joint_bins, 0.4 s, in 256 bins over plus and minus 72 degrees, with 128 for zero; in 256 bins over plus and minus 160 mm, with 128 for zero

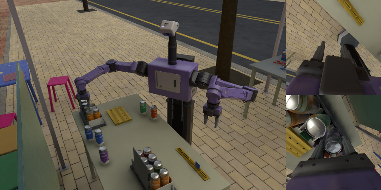R joints 134 92 42 90 56 105 -68, 426 -576 116, 0 0 -100, 55 -83 0, 54. L joints 146 100 52 129 -30 -142 84, 350 390 227, 0 0 -100, -6 -100 0, 53. Torso joints 738. Base. Camera 1459 656 1057, -73 -48 -49, -52 85 -6

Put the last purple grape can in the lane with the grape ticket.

131 129 132 129 123 137 124 147 128 128 128 128 128 128 128 143 128 128 128 128
